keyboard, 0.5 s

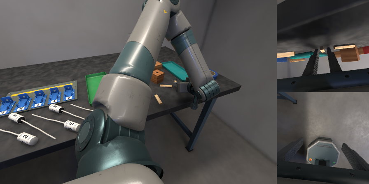R 415 285 128, 0 100 0, 31 0 -95, 128. L 233 404 618, -11 47 88, -99 0 -12, 27. Camera 1272, 0 60 80, 100 0 0

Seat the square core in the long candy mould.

L> a1 r5 q1 l1 x27
